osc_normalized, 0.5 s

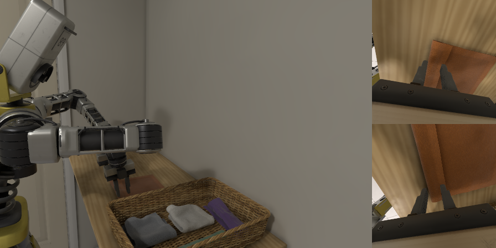R 366 -12 52, 14 0 -99, 99 -8 14, 30. L 380 153 52, 13 0 -99, 99 -7 13, 30. Base. Camera 53 -903 532, 55 81 -21, 83 -55 4

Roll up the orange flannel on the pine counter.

[-0.020, 0.004, -0.153, -0.012, 0.023, -0.037, 0.46, -0.005, 0.001, -0.148, -0.013, 0.024, -0.026, 0.50, 0.000, 0.000, 0.000]
